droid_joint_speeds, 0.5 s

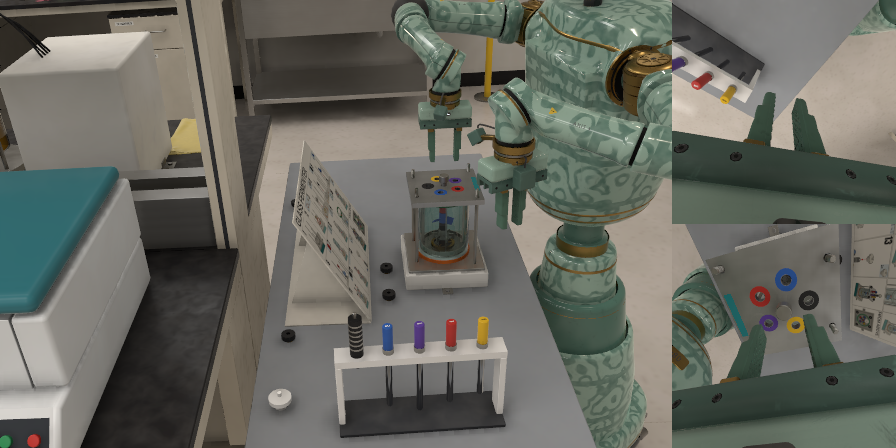R joints 104 15 -98 109 -113 97 -13, 369 -5 300, 0 1 -100, 97 -23 0, 42. L joints 85 74 -69 116 139 -128 7, 388 373 342, -1 1 -100, -99 -17 0, 20. Torso joints 398. Base. Camera 892 1385 982, -16 -85 -50, -97 22 -6

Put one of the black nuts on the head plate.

[0.00, 0.00, 0.00, 0.00, 0.00, 0.00, 0.00, 0.62, 0.00, 0.00, 0.00, 0.00, 0.00, 0.00, 0.00, 0.82, 0.000, 0.008, 0.008, 0.193]
